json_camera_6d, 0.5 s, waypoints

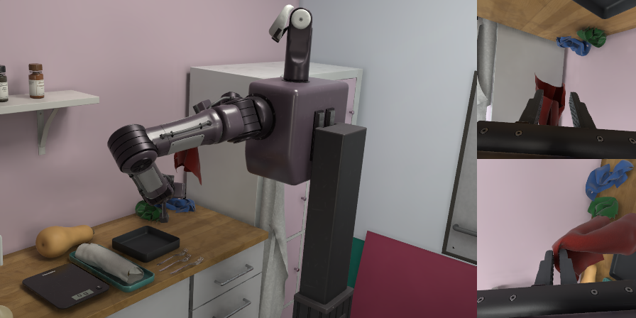R -174 -112 1852, -72 33 61, 43 90 3, 9. L -217 98 1732, 7 3 100, -99 -8 7, 39. Base. Camera 1708, 6 -96 -27
{"right": {"position": [-0.174, -0.112, 1.852], "rotation": [0.542, -0.282, 0.792, 0.433, 0.901, 0.025], "gripper": 0.009}, "left": {"position": [-0.217, 0.098, 1.732], "rotation": [-0.083, 0.996, -0.027, -0.994, -0.081, 0.068], "gripper": 0.039}, "base": [0.000, 0.000, 0.000]}

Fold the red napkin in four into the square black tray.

{"right": {"position": [-0.174, -0.112, 1.852], "rotation": [0.542, -0.282, 0.792, 0.433, 0.901, 0.025], "gripper": 0.006}, "left": {"position": [-0.210, 0.101, 1.745], "rotation": [-0.081, 0.996, 0.032, -0.994, -0.083, 0.077], "gripper": 0.040}, "base": [0.000, 0.000, 0.000]}
